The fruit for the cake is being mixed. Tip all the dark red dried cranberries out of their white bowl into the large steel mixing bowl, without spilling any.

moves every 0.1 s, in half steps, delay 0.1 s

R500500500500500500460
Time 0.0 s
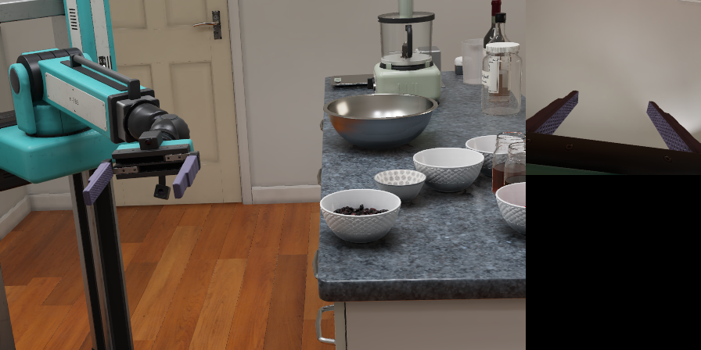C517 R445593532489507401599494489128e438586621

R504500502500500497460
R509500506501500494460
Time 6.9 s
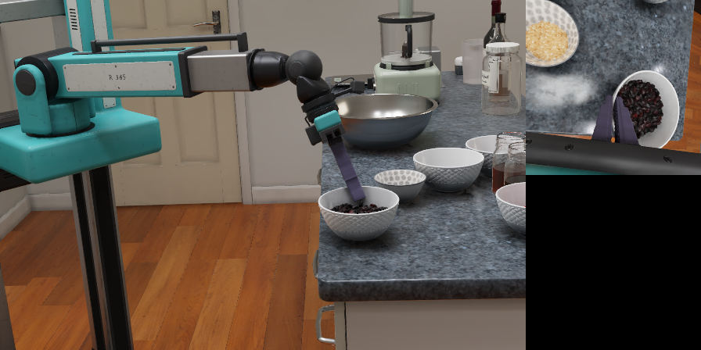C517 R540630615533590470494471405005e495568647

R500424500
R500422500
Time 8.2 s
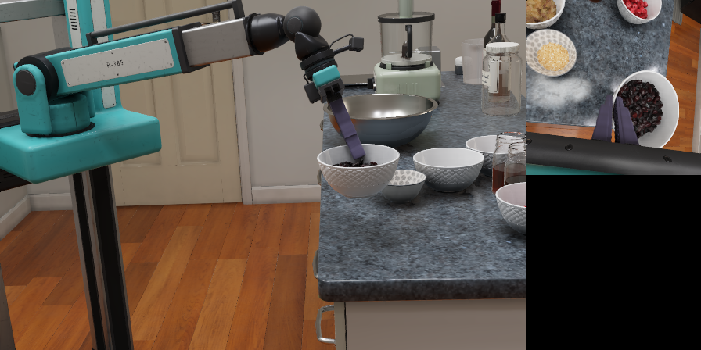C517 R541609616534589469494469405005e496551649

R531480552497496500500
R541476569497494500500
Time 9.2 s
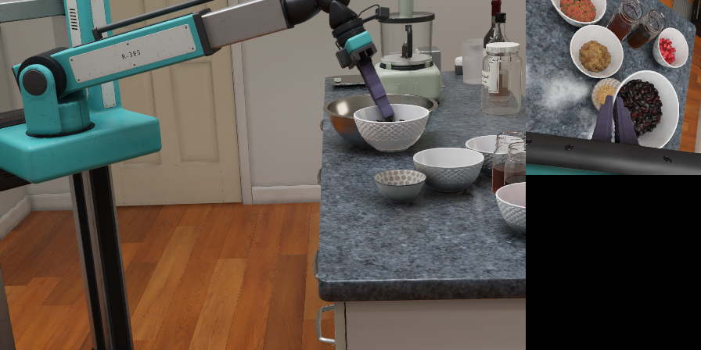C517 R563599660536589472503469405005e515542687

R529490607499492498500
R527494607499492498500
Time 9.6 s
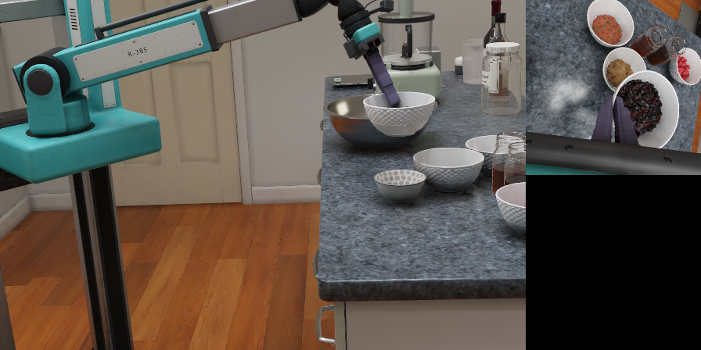C517 R570598683538589474507469405005e520542706

R516496613500494500500
R512496611499494498500
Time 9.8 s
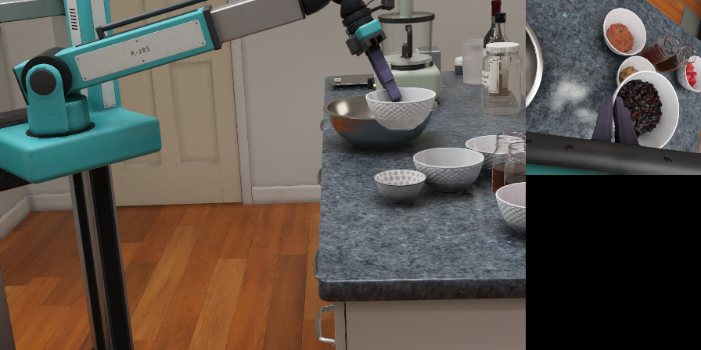C517 R572598693538589474509469405005e521542710

R507496611499494498500
R506496612499494498500
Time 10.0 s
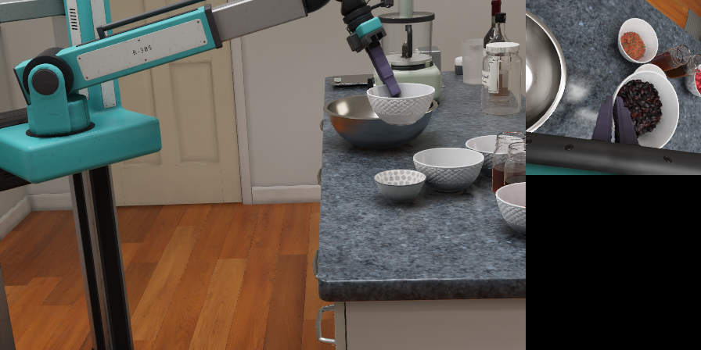C517 R573598707539589475511469405005e522541725

R503494612500494500500
R499494613501492502500
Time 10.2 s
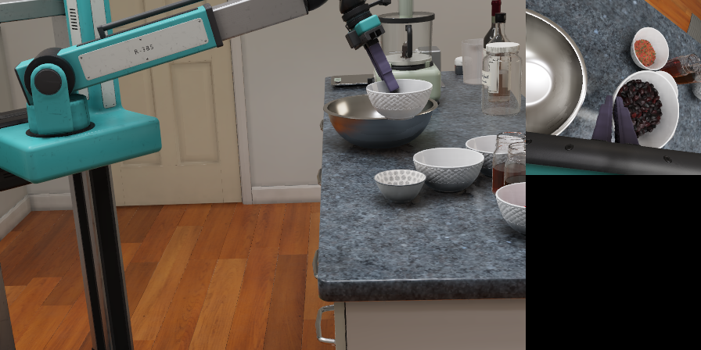C517 R574598716539589476512470406005e522541730

R496492612504492502500
R491492613506494501500
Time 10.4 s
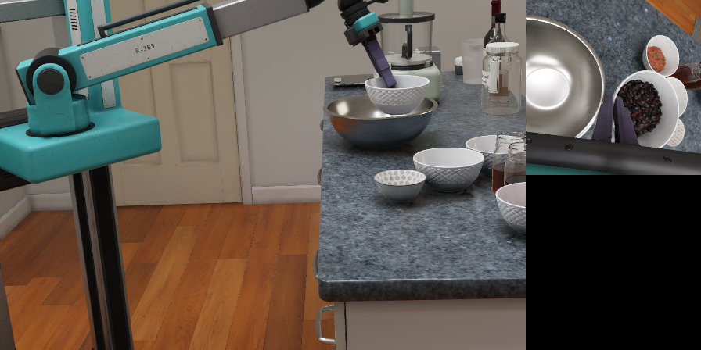C517 R574598732539590479516471406005e523540743

R487490614510494503500
R485488615512494503500
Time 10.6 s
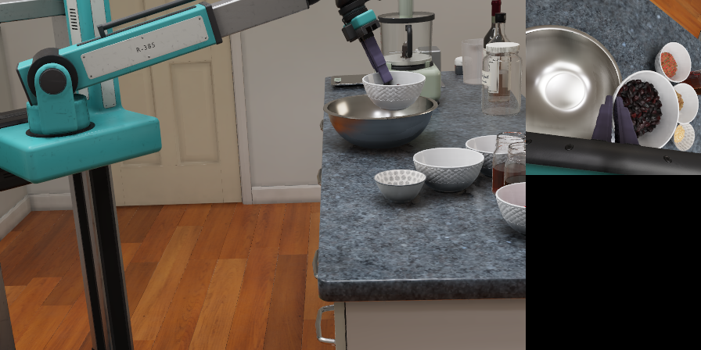C517 R573598744538591482518474405005e523539751

R481484613514494505500
R477484614516494505500
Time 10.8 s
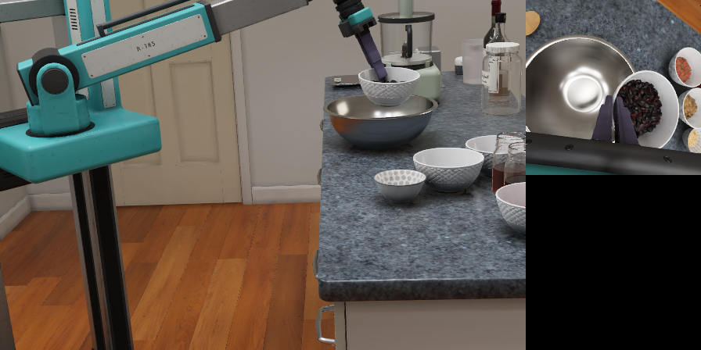C517 R572597756537592489520480404005e522537758

R475482611519494506500
R473482605522494506500
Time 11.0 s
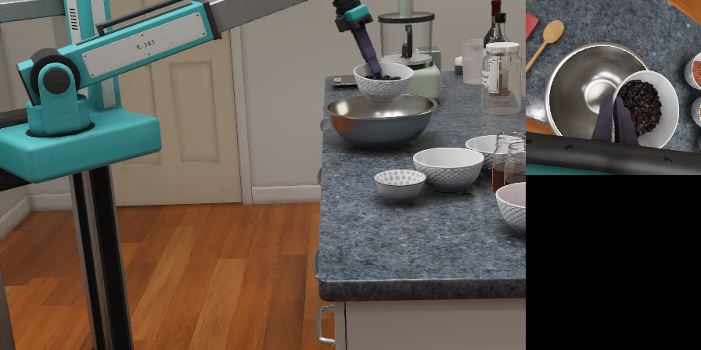C517 R570596765535593494522485404005e522536762

R475482591520494507500
R477484574516496505500
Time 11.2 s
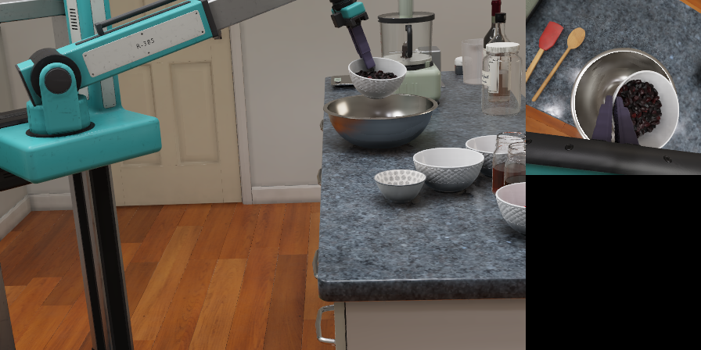C517 R567594777533594503524494403005e521534766

R483486555512498503500
R488490534508498501500
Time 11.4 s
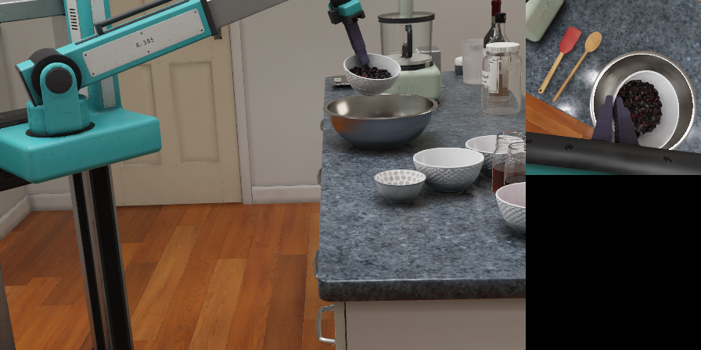C517 R565593785531595510526502403005e521533769

R493492515506498501500
R496494505
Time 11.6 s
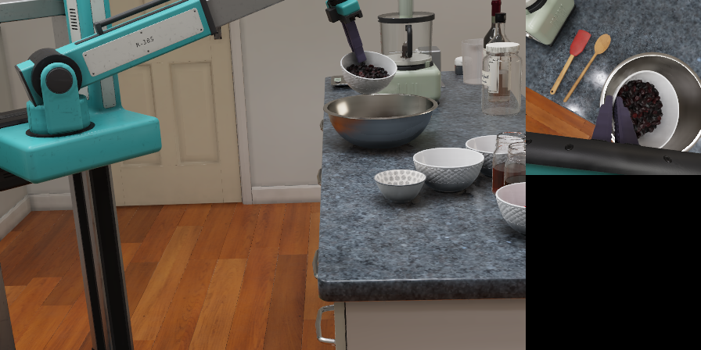C517 R564592790530594514526506404005e521532771

hold
hold
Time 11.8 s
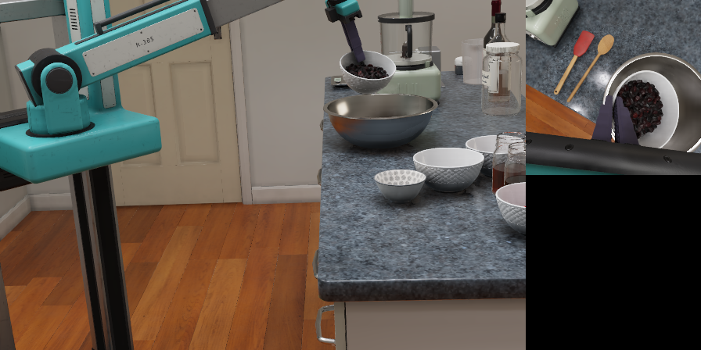C517 R563592790529594515527507404005e521532770

hold
hold
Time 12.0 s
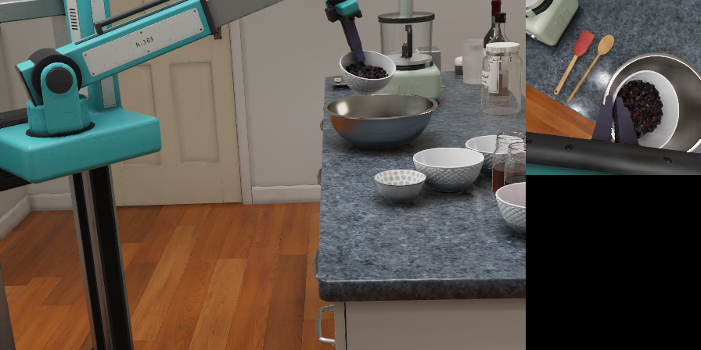C517 R563592790529594515527507404005e520532770

hold
R499498498503502500500
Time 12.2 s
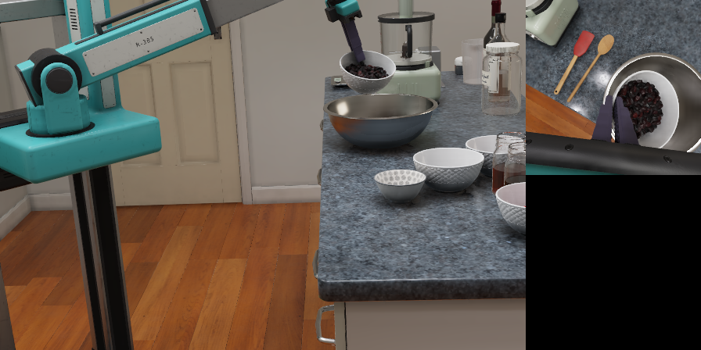C517 R563592790529594515527507404005e520532770

R499500498507502502500
R500504497516500505500
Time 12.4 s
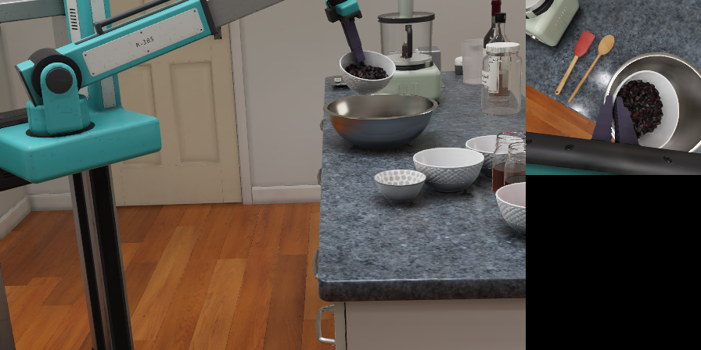C517 R563592790529594518526511404005e521533769

R502510499523500508500
R502518499528500511500
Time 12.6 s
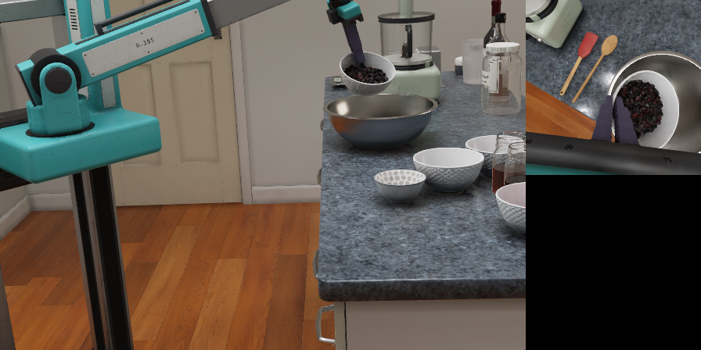C517 R564593790526593527525520405005e523535763

R503522500531502512500
R506522495534504512500
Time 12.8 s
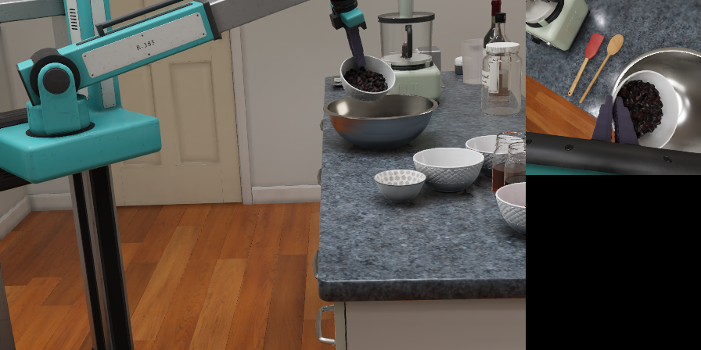C517 R564596791522591535524530408005e524536760

R507518490534504512500
R513516483533506511500
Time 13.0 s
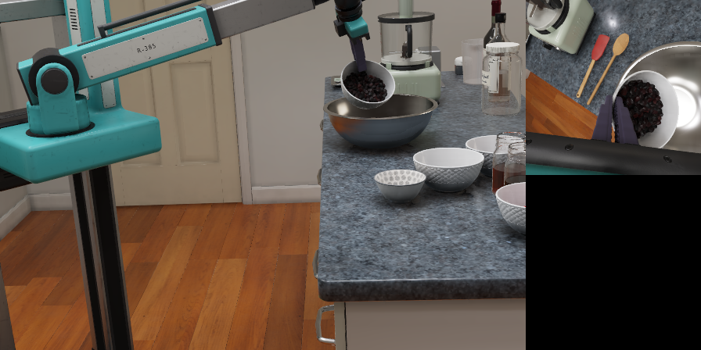C517 R565599790518585550521546414005e528544749

R513510481532508509500
R512506476529508509500
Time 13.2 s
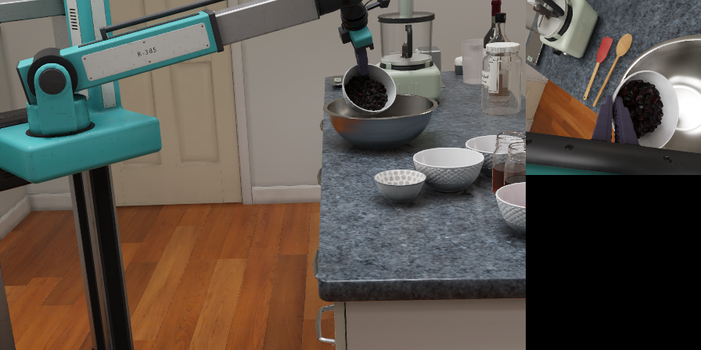C517 R566600788517579559516557420005e530549742

R512500476526506508500
R511498477522506506500
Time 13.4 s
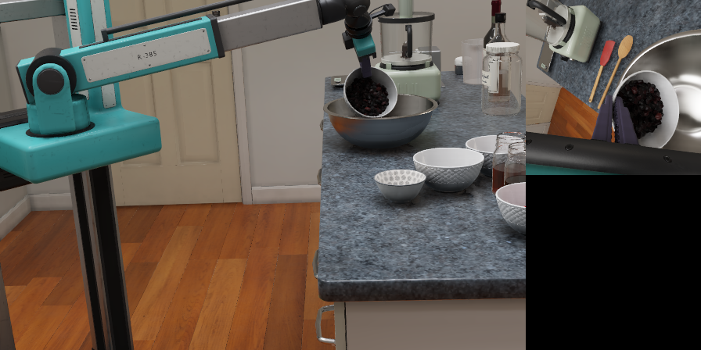C517 R568601786516573567513565425005e532553735

R509494481519506506500
R505492484518506507500
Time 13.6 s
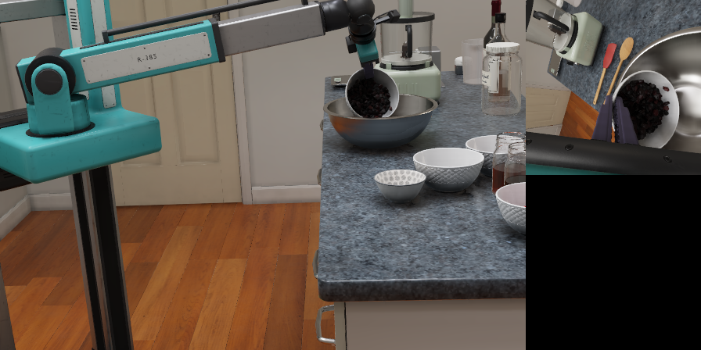C517 R569601784516568572510571430005e533556730

R505490484516506505500
R507490485517506503500
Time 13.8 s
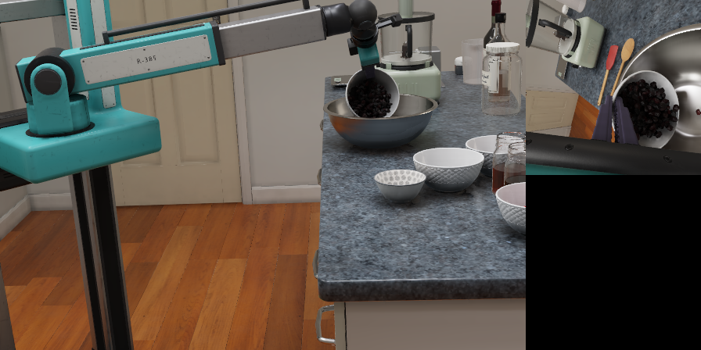C517 R569600782516565574507574434005e533557728

R507488485517504503500
R505488484516504505500
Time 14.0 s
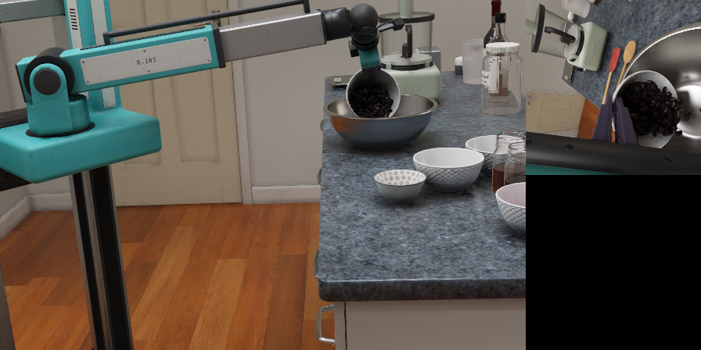C517 R570599781517560578505578438005e533559725

R505488484516504505500
R505490484517506503500
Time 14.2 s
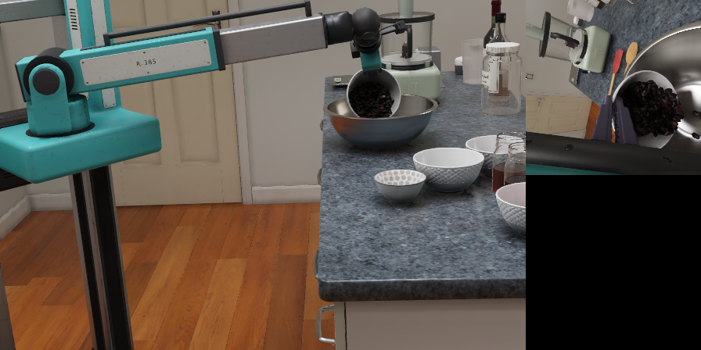C517 R571598779517555582502583444005e534562720

R505490484517506503500
R504490485517506503500
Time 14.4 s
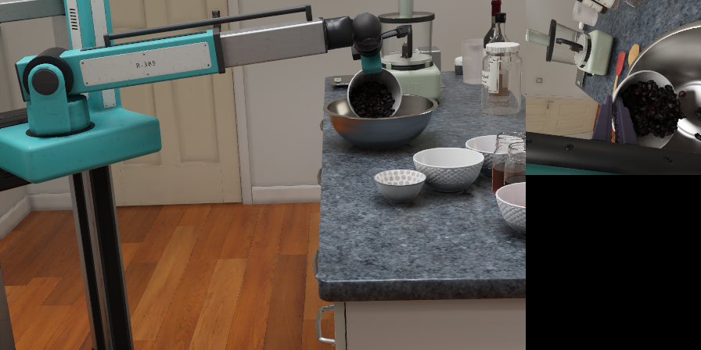C517 R571598777519550585501586449005e533564717

R504490485517504503500
R504490485517504503500
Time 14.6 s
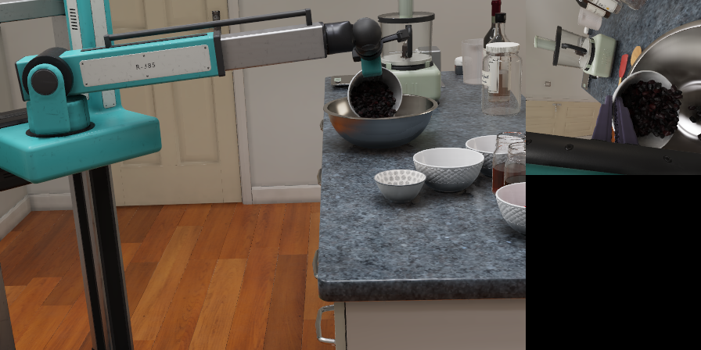C517 R572597776520545587499589455005e533567714

R504490485517504503500
R504490485517506503500
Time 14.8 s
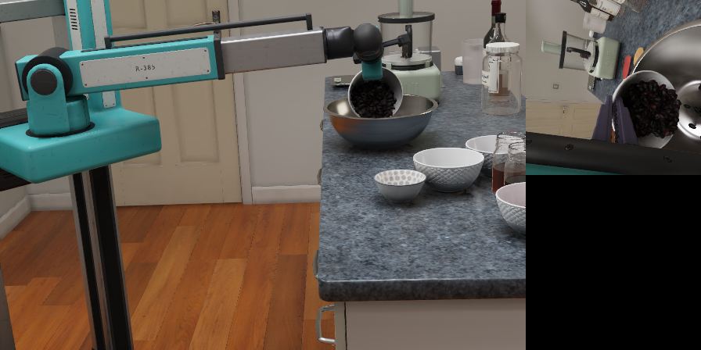C517 R572596774521539590498592460005e533569711

R503492483517506503500
R503494483517504503500
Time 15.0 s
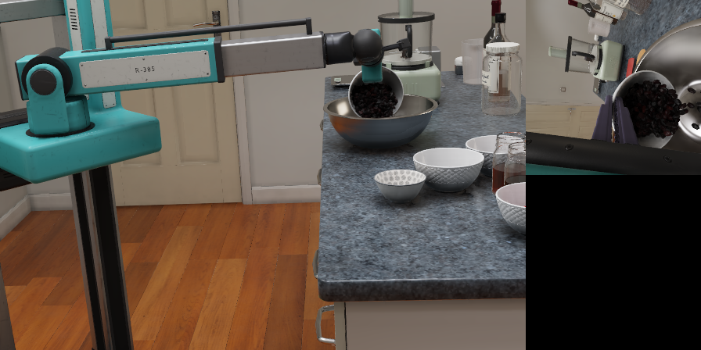C517 R573595773523534591496594466005e532572709

R503494483517504503500
R503492483517504503500
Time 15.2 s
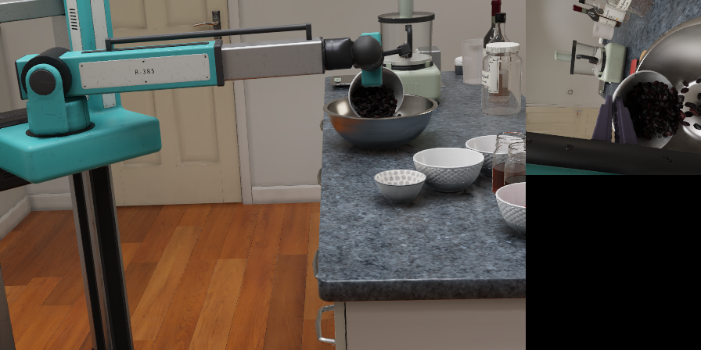C517 R573595771523529593495596471005e532575706

R503492483518506501500
R503492483518504501500
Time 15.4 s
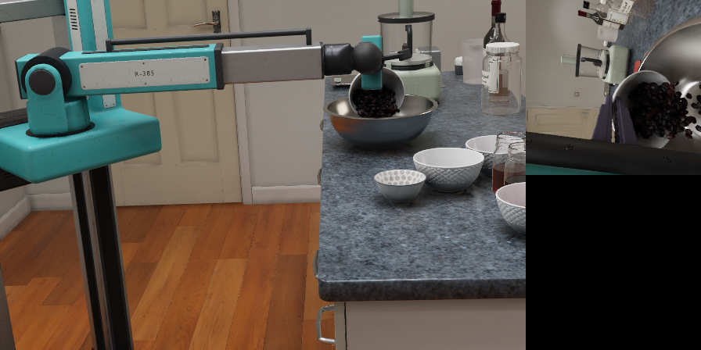C517 R574595769525523594494597477005e531578704

R501492484518504501500
R500492483517504503500
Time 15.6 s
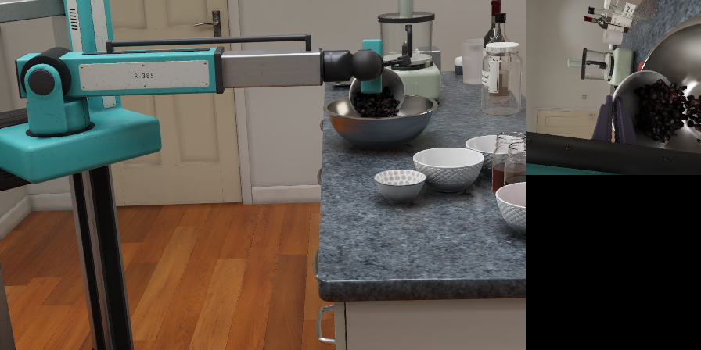C517 R574594767526518595493598484005e530581702

R500492483517504503500
R501490482517504500500
